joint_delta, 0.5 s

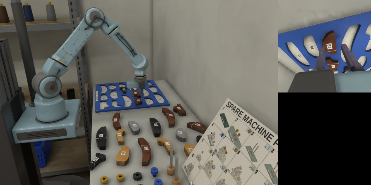R joints -31 40 -29 109 18 45 62, 539 91 843, 0 0 -100, -100 -1 0, 40. Torso joints 468. Base. Camera 350 -1164 1367, 13 92 -37, 99 -15 -3

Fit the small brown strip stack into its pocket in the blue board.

R606421512667542383396501 B500500500
